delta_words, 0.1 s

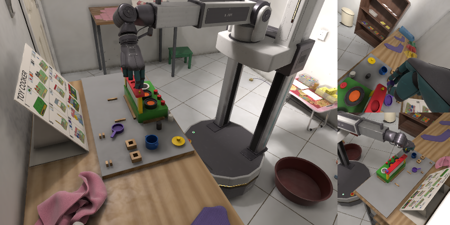R -92 429 722, 0 100 0, 31 0 -95, 10, tips 16 36 122, 23 61 123, 6 60 123, -8 29 64, -17 31 57. Base. Camera 1473, 2 61 79, 100 -4 0

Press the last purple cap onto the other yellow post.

R right 1 down 12 away 11 cw 7 close 10t501517493i499492498m500491496r500500499l500500501 B500500500
